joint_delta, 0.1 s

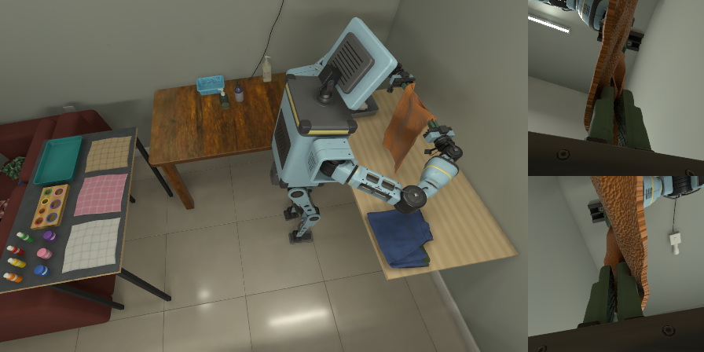R joints 91 43 -79 83 -4 50 95, 532 -78 1241, 0 100 8, -100 -1 8, 5. L joints 105 47 -102 81 15 58 83, 531 120 1237, -1 -100 8, 100 -2 -10, 7. Torso joints 506. Base. Camera -341 -901 2207, 5 55 -83, 99 -15 -4

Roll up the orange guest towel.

R502494486484521507555498 L500489486483516509566499
